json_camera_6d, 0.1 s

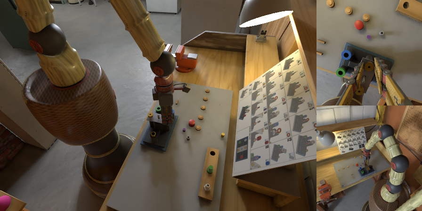R 38 51 764, 8 66 74, 6 74 -67, 29. Base. Camera 1522, -8 -67 -74
{"arm": {"position": [0.038, 0.051, 0.764], "rotation": [0.995, -0.098, -0.023, 0.057, 0.741, -0.670], "gripper": 0.029}, "base": [0.000, 0.000, 0.000]}

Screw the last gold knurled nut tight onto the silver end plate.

{"arm": {"position": [0.038, 0.051, 0.764], "rotation": [0.901, -0.368, 0.230, 0.426, 0.651, -0.628], "gripper": 0.029}, "base": [0.000, 0.000, 0.000]}
